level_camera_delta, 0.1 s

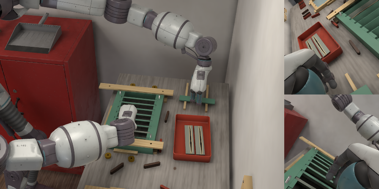R -60 1084 1147, 7 91 41, 16 -42 89, 22, tips 21 37 153, 33 79 154, 9 79 154. L 242 1111 1355, 5 97 22, 17 -22 96, 49, tips 17 -3 154, 31 -71 150, 6 -73 147. Base. Camera 1167, 0 63 78, 100 1 0

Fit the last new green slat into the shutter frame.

R500500500500500500499t500500500i500500500 L500500500500500500497t500503500i499506498m500505498
